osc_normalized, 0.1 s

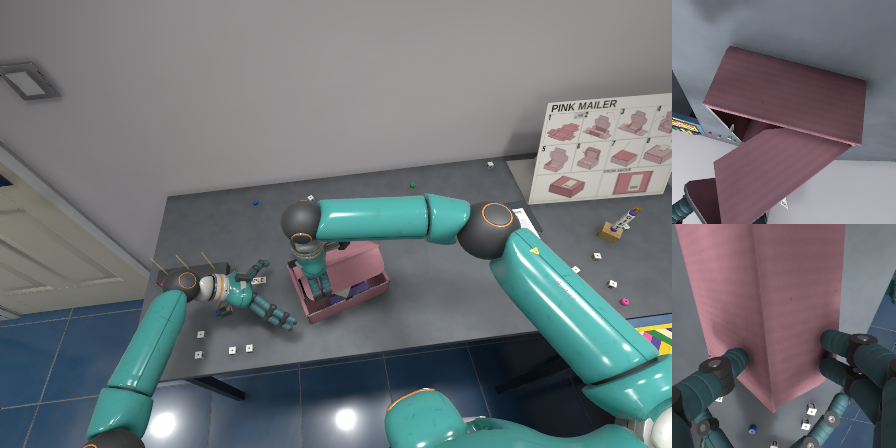R 492 67 167, 3 1 -100, -100 -4 -3, 52, tips 0 -35 145, 12 34 146, -12 34 147. L 526 152 89, -7 -75 -65, 98 9 -20, 126, tips 0 100 127, 12 -99 131, -12 -99 131. Base. Camera 166 102 848, 54 -16 -83, -35 -93 -5

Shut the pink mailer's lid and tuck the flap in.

[0.000, 0.000, 0.000, 0.000, 0.000, 0.000, 0.20, 0.000, 0.000, 0.000, 0.000, 0.000, 0.000, 0.000, 0.000, -0.006, -0.001, -0.013, -0.018, 0.000, 0.000, -0.014, -1.00, 0.000, 0.000, 0.000, 0.000, 0.000, 0.000, 0.000, 0.000, 0.000, 0.000, 0.000, 0.000]
